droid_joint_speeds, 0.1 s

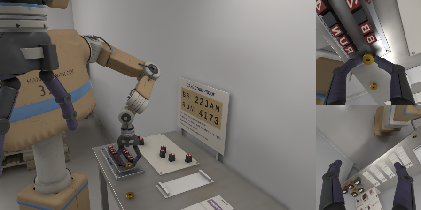R joints 160 36 -146 104 -76 48 47, 338 -373 480, 0 0 -100, 0 100 0, 126, tips 0 -74 146, 0 74 147. L joints 61 40 -113 121 -63 -40 3, 194 257 49, 0 0 -100, 95 31 0, 25, tips 0 20 146, 0 -21 146. Torso joints 705. Base. Camera 580 -618 630, -26 92 -30, 96 28 0

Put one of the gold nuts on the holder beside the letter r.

[-0.01, 0.01, 0.00, 0.01, 0.01, -0.01, 0.01, 0.00, 0.000, 0.000, 0.000, 0.000, 0.000, 0.000, 0.14, -0.09, -0.23, -0.03, 0.16, 0.04, -1.99, 0.93, 0.000, 0.000, 0.000, 0.000, 0.011, -0.006, 0.005, 0.000, 0.000, 0.00]
